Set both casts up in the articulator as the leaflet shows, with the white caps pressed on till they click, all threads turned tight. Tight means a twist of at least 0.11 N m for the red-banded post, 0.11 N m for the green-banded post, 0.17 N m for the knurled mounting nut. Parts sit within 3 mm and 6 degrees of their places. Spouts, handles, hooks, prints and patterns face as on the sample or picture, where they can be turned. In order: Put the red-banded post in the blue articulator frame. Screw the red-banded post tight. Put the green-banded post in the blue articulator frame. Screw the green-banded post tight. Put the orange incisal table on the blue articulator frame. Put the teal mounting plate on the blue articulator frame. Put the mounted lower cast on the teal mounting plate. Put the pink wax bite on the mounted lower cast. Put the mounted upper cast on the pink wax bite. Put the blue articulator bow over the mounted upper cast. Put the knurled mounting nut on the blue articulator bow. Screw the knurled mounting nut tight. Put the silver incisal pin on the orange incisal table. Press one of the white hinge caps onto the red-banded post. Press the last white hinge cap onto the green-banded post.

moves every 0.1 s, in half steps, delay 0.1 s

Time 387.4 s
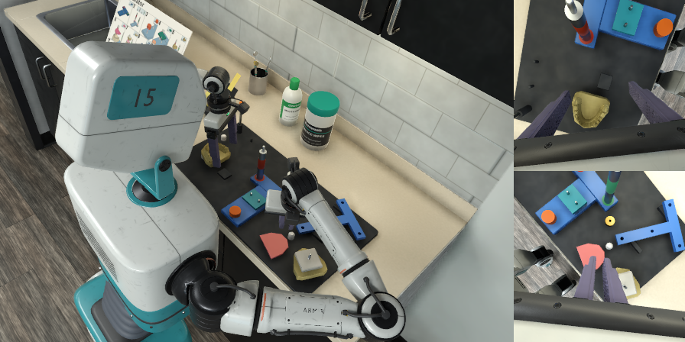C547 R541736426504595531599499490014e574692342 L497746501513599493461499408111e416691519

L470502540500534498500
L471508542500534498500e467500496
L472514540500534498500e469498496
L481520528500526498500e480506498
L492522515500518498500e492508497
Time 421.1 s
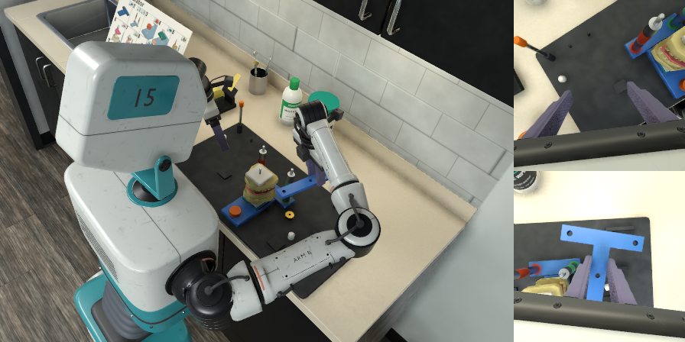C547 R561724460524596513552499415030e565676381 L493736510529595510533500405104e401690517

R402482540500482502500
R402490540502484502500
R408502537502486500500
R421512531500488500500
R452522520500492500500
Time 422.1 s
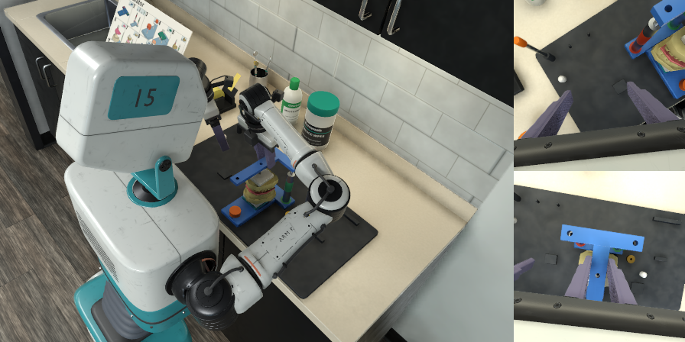C547 R528724473521596518567499426030e553674398 L493736510529595510533500405104e401690517

R508482497 L505482491500496500500
R519468494 L514462478498492500500e531480504
R550470480 L529452454498486502500e557466507
R581482468 L544454432498480502476e586466508
R598494462 L555462417498476502500e605462502
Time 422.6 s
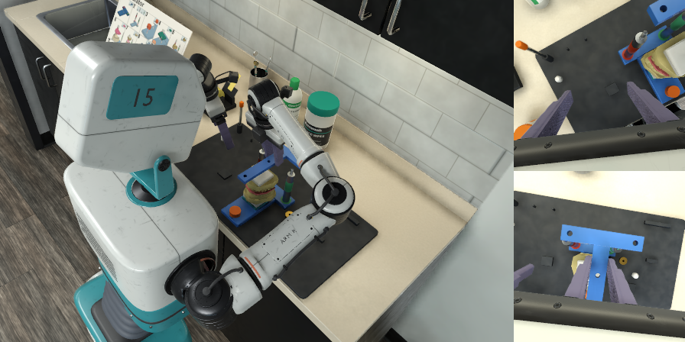C547 R535719470521596518567499426030e555672395 L497729503528595511540499408104e408686518

R600502460 L556470413498474502500
R600506460 L556480411498472502500
R602504460 L558484409498472502500
R602504460 L558490411500474502500
R596504462 L557498417500478500500
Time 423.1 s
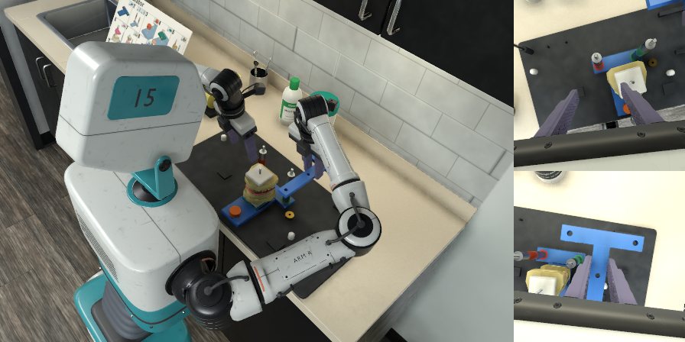C547 R560720461521596518568499426030e566675379 L511722482522596516560500420080e438676515

R575502471 L545508438500484498500
R550500482 L530516462498490498500
R523498491 L514512482
R506498497
L500500500500500500500
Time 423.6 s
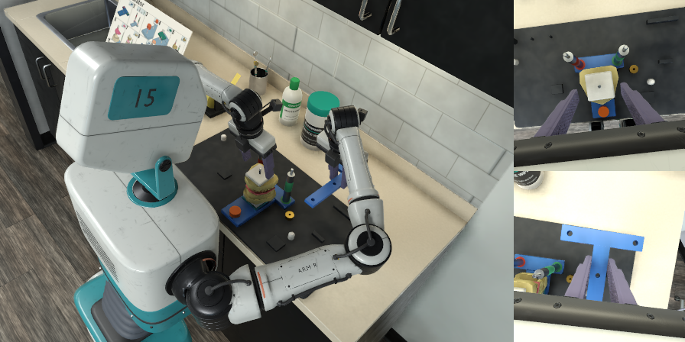C547 R578720454521596518567499426030e569677370 L522724467520596519570500429080e456673507

hold
hold
L504514504
L507528505
L507538507500498500500
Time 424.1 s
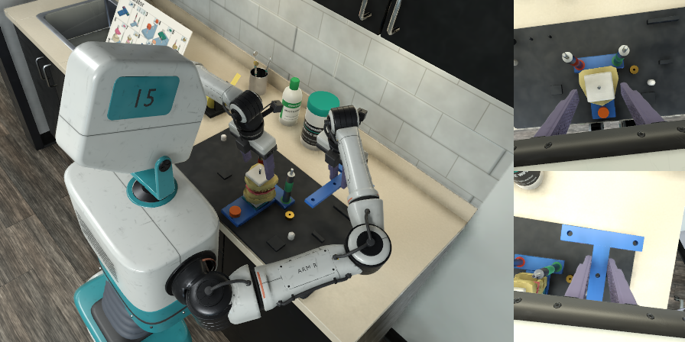C547 R578720454521596518567499426030e569677370 L522726468520596519570500429080e456673507

L507538507
R500498500 L507532507
L505524505
L502512502
L500504500
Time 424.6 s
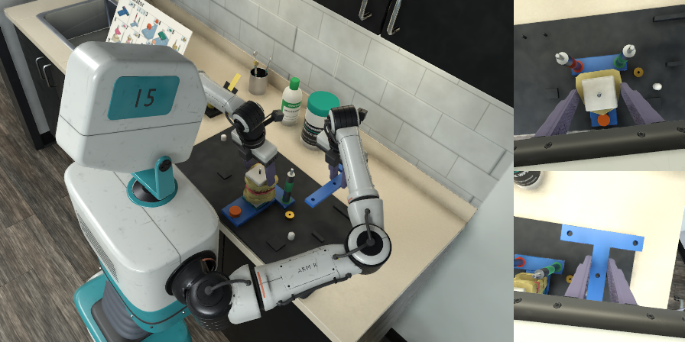C547 R578720454521596518567499426030e569677370 L524734469519596519571500429080e457678508

hold
L500500500500500500473
hold
hold
hold
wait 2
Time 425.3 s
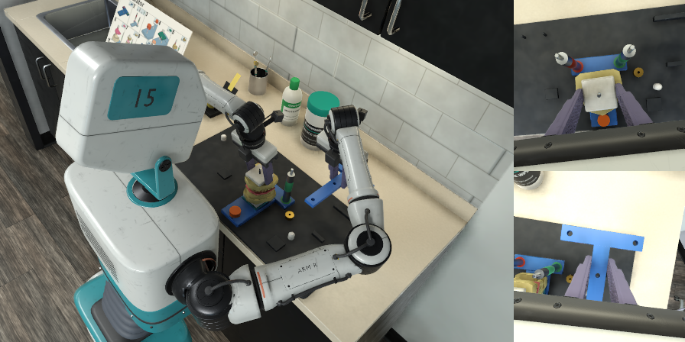C547 R578720454521596518567499426030e569677370 L524735469519596519571500429060e457678508

L500490500
L500474500
L500468500500500500490
L500480502500498500500
L502500504
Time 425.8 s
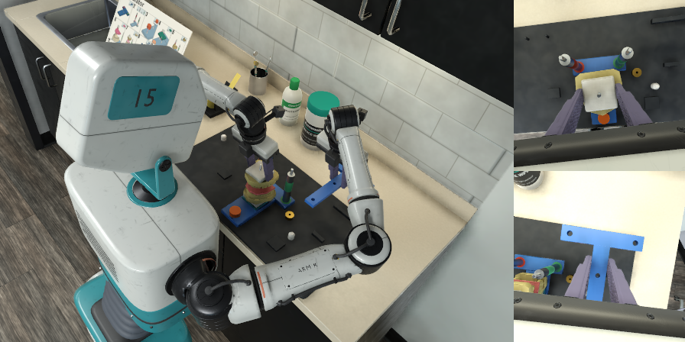C547 R578720454521596518567499426030e569677370 L524730469519596519571500429060e457676508

L502516502
L500518500
hold
hold
hold
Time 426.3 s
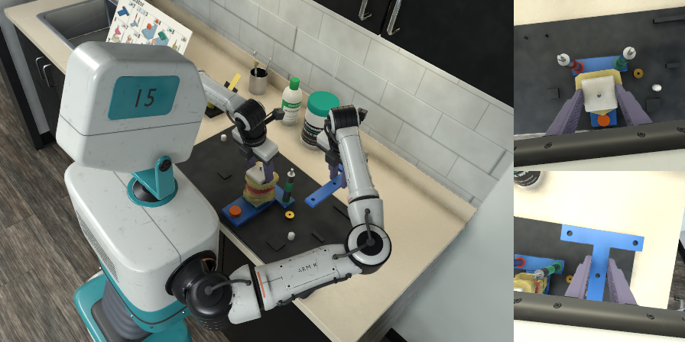C547 R578720454521596518567499426030e569677370 L524733470519596519571500430060e457678508

hold
hold
L500500500
L500506500
L500510500
L500508500
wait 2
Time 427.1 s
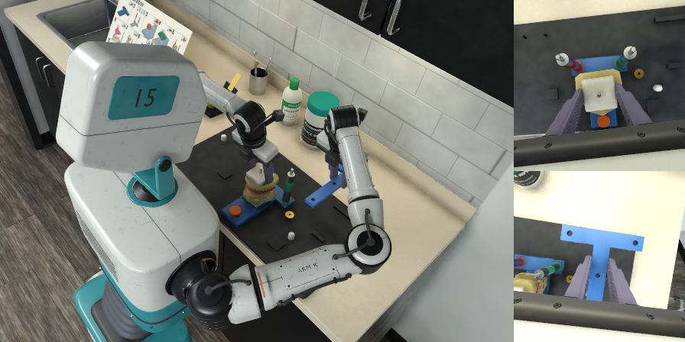C547 R578720454521596518567499426030e569677370 L524735470519596519571500430060e457678508

L500502500500500500513
hold
hold
hold
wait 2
R485500506 L496484502500502500500
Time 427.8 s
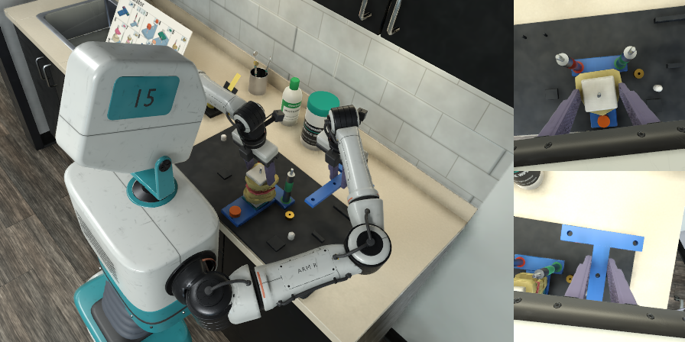C547 R578720454521596518567499426030e569677370 L524735470519596519571500430073e457678508

R465500514 L491466509500506500500
R440498523 L477452531500512498500
R421494531e484484536 L462450551500518498500e429482529
R411494535e479482543 L447464567500520500500
R409494535 L442480573500522500500
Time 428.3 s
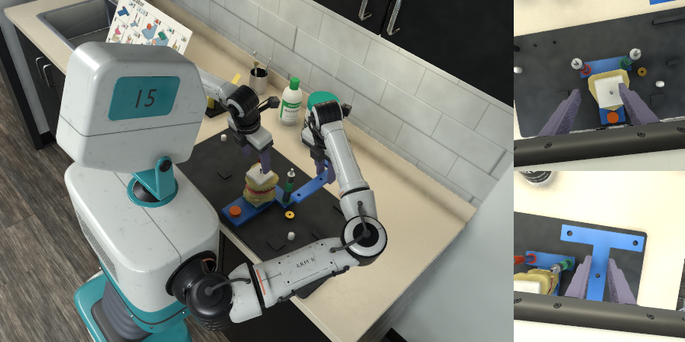C547 R566720459521596518567499426030e567675376 L520726476521596518565499424073e448675511

R411496535 L441496577502524500500
R409496535 L441506577502524498500
R409498535 L440516576502524498500
R411500535 L442524573502522498500
R423508531502500502500 L446536569502520500500
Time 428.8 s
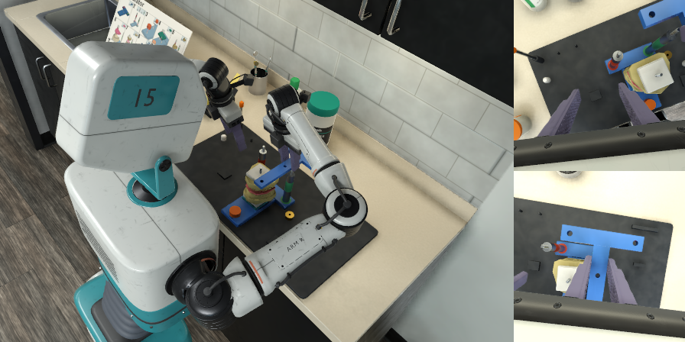C547 R542719468521596518567499426030e559672390 L503725496527596513547499412073e420682518

R438516523 L453544562502518500500
R465522512 L469544542502514500500
R489522505 L484536520502508500500
R500514500 L495520507502504500500
hold
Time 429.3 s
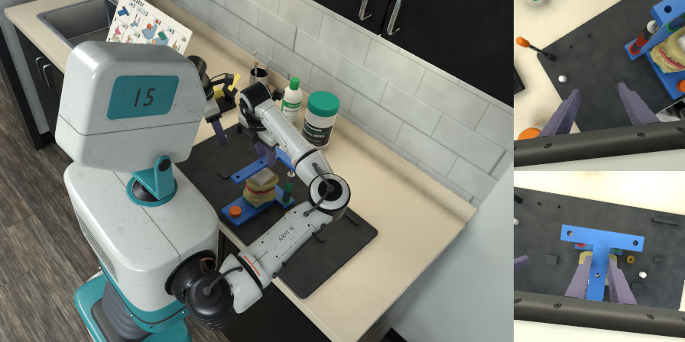C547 R528723473521596519567500426030e553673398 L493735510529595510533500406073e401689517

L500500500
hold
R500500500
R500504500
R500508500
R500510500
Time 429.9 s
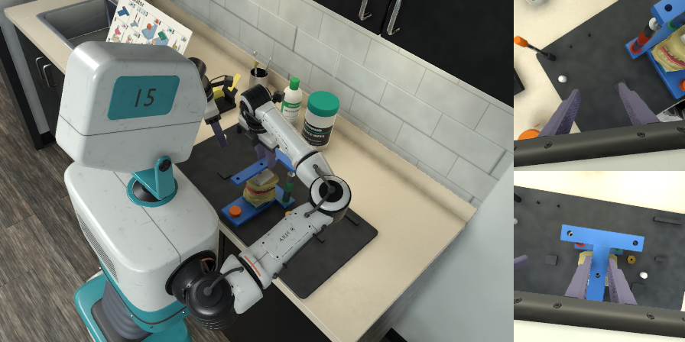C547 R528725473520596519567500426030e553673398 L493736510529595510533500406073e401689517

R500510500
R500510500
R500512500
R500510500
R500510500
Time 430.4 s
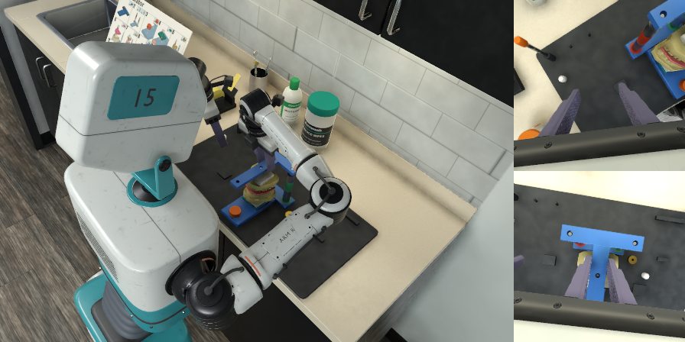C547 R528728473521596519567500426030e554675398 L493736510529595510533500406073e401689517

R500510500
R500512500
R500512500
R500510500
hold
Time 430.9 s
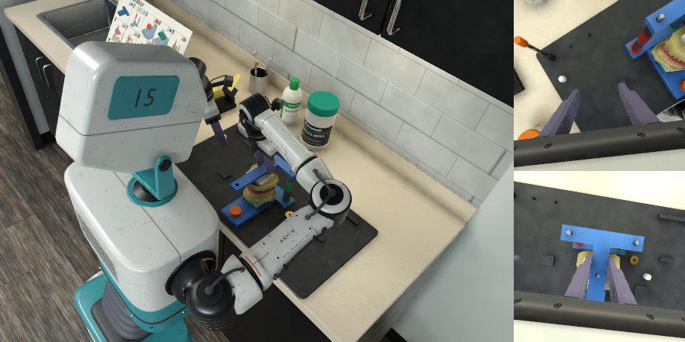C547 R528731473521596519567500426030e554677398 L493736510529595510533500406073e401689517

hold
R500502500500500502514
hold
hold
hold
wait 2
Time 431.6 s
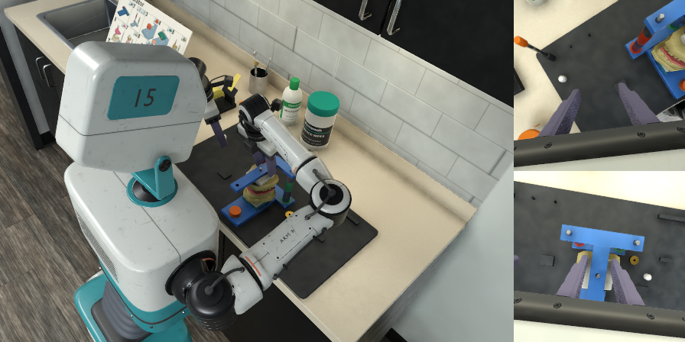C547 R528731473521596519567500426044e554677398 L493736510529595510533500406073e401689517

hold
R500488496 L505490495498496500500
R495468493 L514476486496492500500
R505456471500500498500 L531462470494486503500
R524456445 L547450454492478503500e580466509
R545472424502500498500 L559448441491470505500e595460505
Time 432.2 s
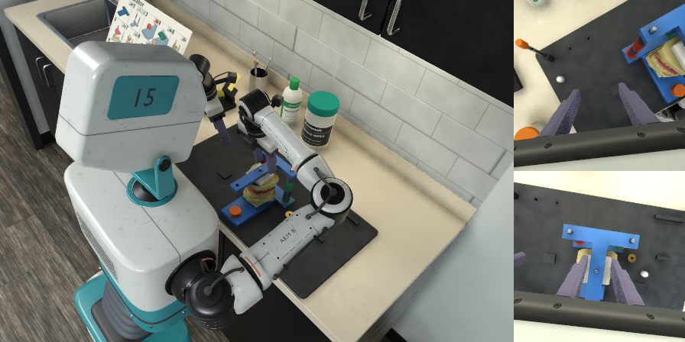C547 R528726470521596519567500426044e555674396 L496732507528595509539498408073e407687518

R559496417 L565452436489468505500e602458496
R565516416500500498500 L563458436489468505500
R565524418500500498500 L561462440490466503470
R565528420502500498500 L561470440490466503500
R567530422 L563476438491466505500
